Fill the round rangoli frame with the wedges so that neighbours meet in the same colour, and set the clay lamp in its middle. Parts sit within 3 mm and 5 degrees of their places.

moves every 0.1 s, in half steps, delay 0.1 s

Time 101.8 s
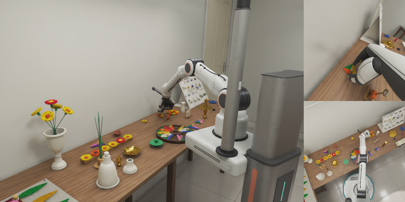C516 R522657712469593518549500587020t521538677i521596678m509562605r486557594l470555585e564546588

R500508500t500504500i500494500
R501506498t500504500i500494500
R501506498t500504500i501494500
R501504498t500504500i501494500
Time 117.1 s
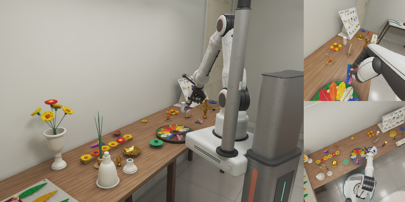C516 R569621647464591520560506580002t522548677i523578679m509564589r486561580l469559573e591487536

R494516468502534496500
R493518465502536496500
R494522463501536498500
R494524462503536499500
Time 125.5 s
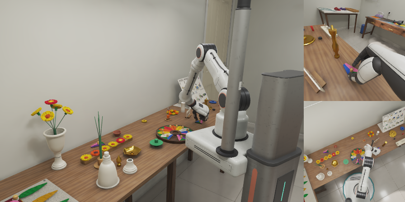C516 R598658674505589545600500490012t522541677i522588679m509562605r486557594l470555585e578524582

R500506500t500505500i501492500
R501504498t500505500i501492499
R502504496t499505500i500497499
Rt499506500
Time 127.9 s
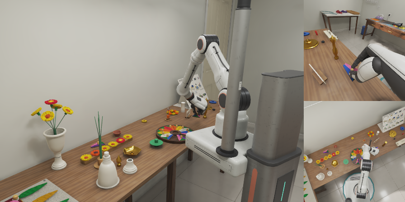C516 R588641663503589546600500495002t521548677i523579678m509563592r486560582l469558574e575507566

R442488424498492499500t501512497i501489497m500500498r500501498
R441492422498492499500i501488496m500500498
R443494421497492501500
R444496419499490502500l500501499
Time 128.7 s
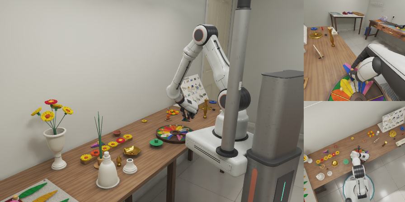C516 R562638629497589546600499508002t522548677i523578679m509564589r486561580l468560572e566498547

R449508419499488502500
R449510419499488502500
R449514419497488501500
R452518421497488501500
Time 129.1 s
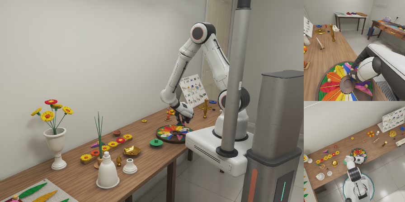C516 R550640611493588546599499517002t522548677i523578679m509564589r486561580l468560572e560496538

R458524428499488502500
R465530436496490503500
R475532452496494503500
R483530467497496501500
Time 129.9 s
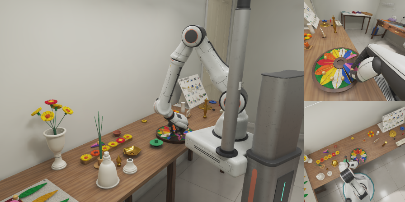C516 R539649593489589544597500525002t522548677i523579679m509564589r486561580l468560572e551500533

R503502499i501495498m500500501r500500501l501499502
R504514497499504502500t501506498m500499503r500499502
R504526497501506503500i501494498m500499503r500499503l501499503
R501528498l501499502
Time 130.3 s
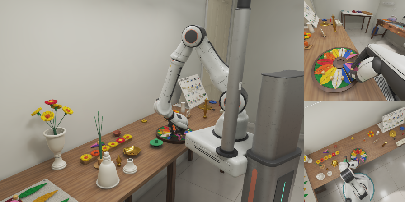C516 R539651593489589544597501524002t522548677i523580679m509563591r486560581l469559574e549502534

R501524498
R503518499t501507499i501492498
R503514499t501506499i501494498m500500501
R502508501
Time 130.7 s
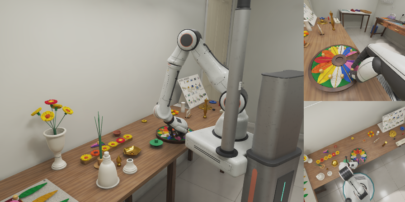C516 R539656593489589545597501523002t522548677i523579679m509563592r486560583l469558575e545505536

hold
Rt500507498i500492498
R503502499i501491497m500500499r500500499l501501499
Rt501506498i501492498m500500498l500501499
R503500499t501502499i501498499m500500499l500500499
R502498501t500499500i500501500m500500501r500500501l500499501
R502496501i500502500r500500501
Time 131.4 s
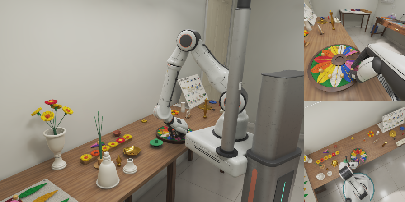C516 R539657593489589545597501523003t523547677i523580679m509563592r486560582l469558574e545505536

R503494499
R503488499t500499500i500501500
R502482501t500498500i499503500
R502476501t500492500i499511499m500500503r500499503l501500502
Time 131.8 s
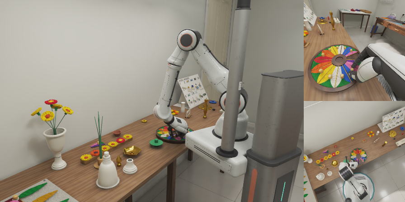C516 R539655593489589545597501523005t523546677i523582679m509563593r486560583l469558575e547503535

R503470499t499488500i498515499m500498506r500497505l501498506
R501464498t499487500i499515500m500498506r500497505
R496460500t499493500m500498505r500498504l501499506
R477458502500492500500t500498500m499500503r500500503l501500502
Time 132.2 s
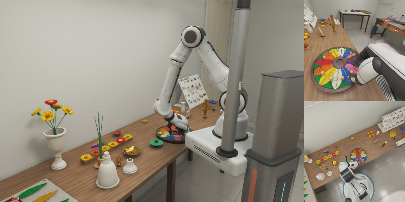C516 R539648593489589544597501523025t521533677i522598678m509561600r486557589l469556581e553499532

R454456502500480500500m499500503r500500503l501500503
R433464500498472499500t500501500m500501503r500500503
R416472499498466499500m500501503l500500501
R408482497498466499500r500501502
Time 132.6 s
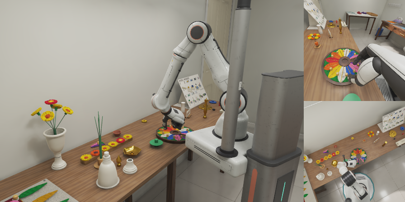C516 R527640593482589541592501538027t521533677i522601678m509561604r486556593l470555585e556495527

R407488494496464500500r500501501
R405494493496464500500
R405496493498464499500
R404496491498464499500
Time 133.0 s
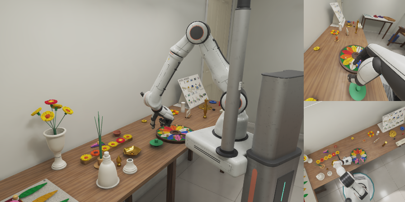C516 R505638591474591533579500561027t521533677i522601678m509562605r486557594l470555584e552497525

R406498491496464500500
R406500491496464500500
R404502491497462501500
R402502490497462501500
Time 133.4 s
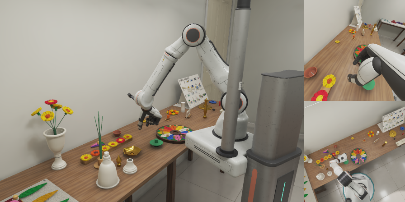C516 R483638589469592523560500580027t521533677i522601678m509562605r486557594l470555584e548500525

R403502488498464499500
R403502488500464500500
R403506488499464502500
R403508488499464502500
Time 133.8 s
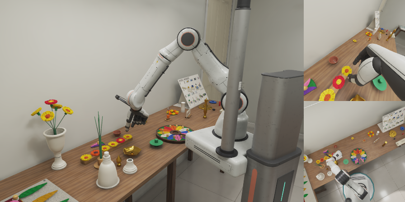C516 R461639586466593513535500594027t521533677i522601678m509562605r486557594l470555584e541505525

R406508487499464502500
R405512484499464502500
R407516485499464502500
R413522486501468503500
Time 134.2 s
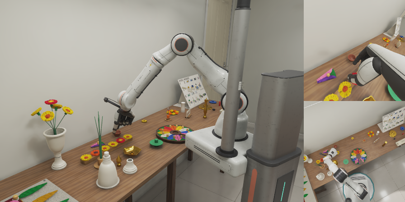C516 R439641582465594503509501600027t521533677i522601678m509562605r486557594l470555584e534512527

R427526486501472503500
R445528489501480503500
R462528492500486504500
R476534495
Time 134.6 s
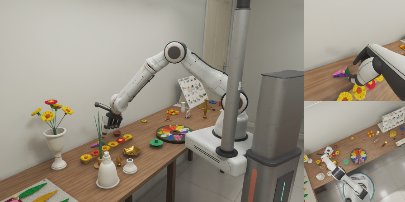C516 R424647579466594497491500600027t521533677i522601678m509562605r486557594l470555584e528520528

R486538497499498502500
R492526498
hold
hold
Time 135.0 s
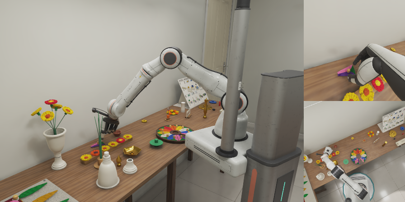C516 R421654579465594496488500599027t521533677i522601678m509562605r486557594l470555584e525525529

hold
hold
hold
R504496500
hold
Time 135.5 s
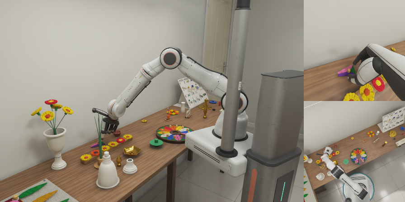C516 R421654579465594496488500599027t521533677i522601678m509562605r486557594l470555584e525525529

R504496500
hold
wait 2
R498504499t500506500i500494500
R492510498
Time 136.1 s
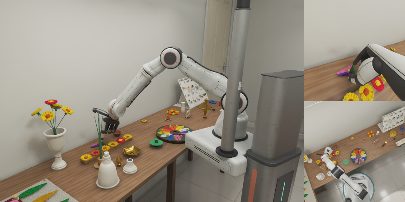C516 R421654579465594496488500599026t521533677i522600678m509562605r486557594l470555584e525525529

R488512496t500505500i500494500
R491512496t500504500i500494500
R493510496t500504500i500494500
R495506497t500505500i500493500
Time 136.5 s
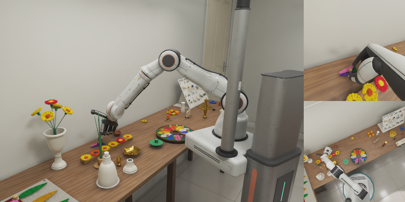C516 R419657578465594496488500599015t522540677i522592679m509562605r486557594l470555584e523529529

R498504499t500505500i500493500
R502504501t499505500i500493500
R502504501t500505500i501493500
R503504499t500505500i501493500
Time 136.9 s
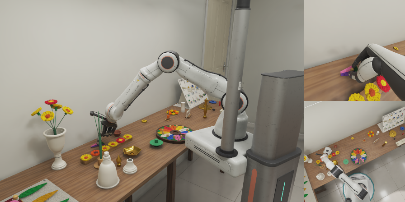C516 R418659578465594496488500599005t521546677i522583679m509562605r486557594l470555584e522530529

Rt500505500i501493500
Rt500504499i501495498r500500499
Rt500508497i501491496m500500496r500500496l501501497
Rt501512496i502488495r500500496l501501496
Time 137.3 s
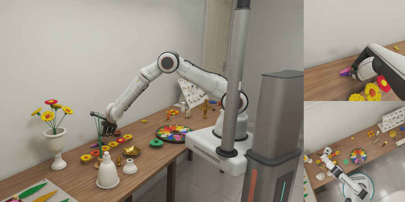C516 R418659578465593496489500599001t522548677i523580679m509562605r486557593l470556584e522530529

Rm500500495r500500496l501501496
Rm500500495r500500496l501501497
Rr500500496l501501497
Rm500500496r500501496l500501497
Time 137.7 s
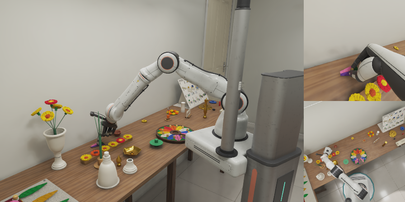C516 R418659578465593496489500599001t522549677i523580679m509562598r486557588l470557579e522530529

Rm500500496r500501496l500500497
Rm500500496r500501496l500501497
R503498499m500500496r499501496l500501497
R503490499m500500496l500501497
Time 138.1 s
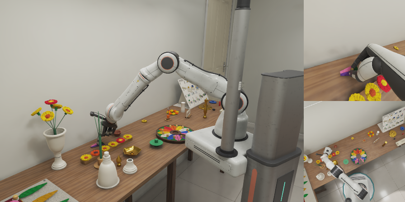C516 R418659578465594496489500599001t522549677i523580679m509562593r486558582l470558575e522530529

R503480499t500509497i501490496m500501497r499502498
R503462499t500505499i500493498
R504450500500502500500t500505499i500495499m500501500r500502500l500500501
R520438505501506503500i501494498m500500502r500501502
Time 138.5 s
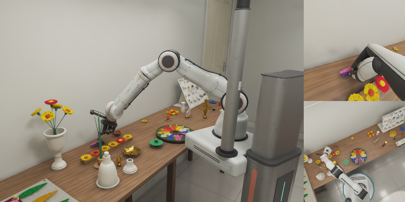C516 R418654578465593496489500599002t521548677i523580679m509563590r486560580l469559573e524526528

R541436511502512501500t501506498r500500502l501499502
R565442517500520500500
R586452520498526499500t501507498i501493498
R601466521498530499500t500508498i501492498m500500499r500501499l500501499
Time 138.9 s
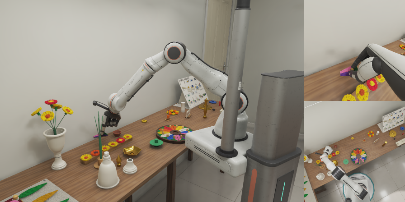C516 R428641581463593500500500600002t522548676i523580678m509563592r486560582l469558575e533514527

R604476520499530497500t501509497i502491497m500500498r500501498
R606486521499532497500t501510497i502489496r500501498l500501498
R606490521497532496500t502511497i502488496r500501498
R608494520498530495500t501511497i501489496m500501499
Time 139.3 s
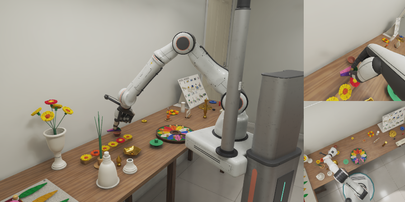C516 R450636586464593508523501597001t521548676i523579678m509563590r486561580l469559573e542505526

R608496520500530496500
R607498517499532497500
R609500518499532497500
R606500517499530497500
